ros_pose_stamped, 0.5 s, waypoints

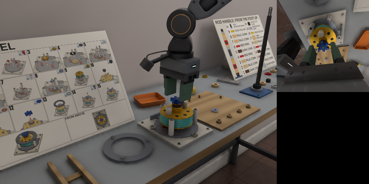R 452 266 866, 0 0 -100, 100 -8 0, 45. Base. Camera 57 778 1119, 68 -63 -36, -68 -73 -1
pose: {position: {x: 0.4517, y: 0.2657, z: 0.8662}, orientation: {x: -0.735, y: -0.678, z: -0.003, w: 0.000}}
gripper: {position: 0.0447}
base: {forward: 0.0000, left: 0.0000, turn_left: 0.000}

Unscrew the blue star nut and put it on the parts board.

pose: {position: {x: 0.4527, y: 0.2656, z: 0.8521}, orientation: {x: -0.735, y: -0.678, z: -0.003, w: 0.001}}
